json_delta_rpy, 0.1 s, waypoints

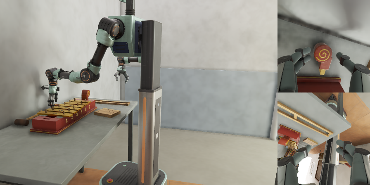R 301 -342 943, -35 59 -73, -69 -68 -23, 66, tips 0 -42 145, 12 41 146, -12 41 146. L 577 197 818, 19 -16 -97, 41 -88 22, 67, tips 0 43 146, 12 -42 146, -12 -42 147. Base. Camera -616 1338 1222, 40 -90 -20, -91 -41 2

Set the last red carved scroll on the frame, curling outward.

{"right": {"position": {"x": 0.0, "y": 0.1, "z": 0.1}, "rotation": {"roll": -0.1, "pitch": 0.0, "yaw": 0.0}, "grip": 0.54, "thumb": {"thumb_x": 0.0, "thumb_y": -0.5, "thumb_z": 0.3}, "index": {"index_x": 0.0, "index_y": 0.5, "index_z": 0.0}, "middle": {"middle_x": 0.0, "middle_y": 0.1, "middle_z": 0.0}}, "left": {"position": {"x": -0.1, "y": 0.1, "z": -26.2}, "rotation": {"roll": 0.0, "pitch": -0.1, "yaw": 0.0}, "grip": 0.54, "thumb": {"thumb_x": 0.0, "thumb_y": 0.3, "thumb_z": 0.0}, "index": {"index_x": 0.0, "index_y": -0.3, "index_z": 0.0}, "middle": {"middle_x": 0.0, "middle_y": -0.3, "middle_z": 0.0}}, "base": {"forward": -0.3, "left": 0.1, "turn_left": 0.0}}
